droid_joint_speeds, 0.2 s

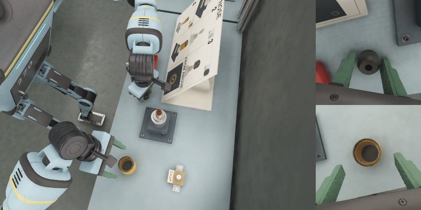R joints 96 51 -59 126 -117 96 62, 501 -224 89, 42 4 -91, 6 -100 -1, 80. L joints 113 20 -89 96 -96 90 56, 496 48 13, 0 0 -100, -34 -94 0, 39. Torso joints 386. Camera 653 -293 810, -11 37 -92, 95 30 0

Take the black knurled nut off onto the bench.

[0.00, 0.00, 0.00, 0.00, 0.00, 0.00, 0.00, 0.28, 0.00, 0.00, 0.00, 0.00, 0.00, 0.00, 0.00, 0.54, 0.000]
